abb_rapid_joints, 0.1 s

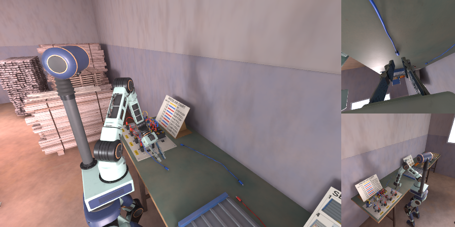R joints -52 40 -4 124 -45 58 -18, 346 80 70, 19 -74 -64, 97 25 0, 27. Torso joints 369. Base. Camera -15 -695 818, 45 78 -43, 86 -50 -2
MoveAbsJ [-51.6,40.2,-4.4,123.6,-45.4,58.2,-17.6], vmax, fine, tool0;
g_MoveTo 26.7;
Set_torso [368.6];
Set_base [0.0,0.0,0.0];

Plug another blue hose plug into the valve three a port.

MoveAbsJ [-51.2,40.8,-4.7,123.6,-45.7,57.5,-17.4], vmax, fine, tool0;
Set_base [0.0,-0.2,0.0];
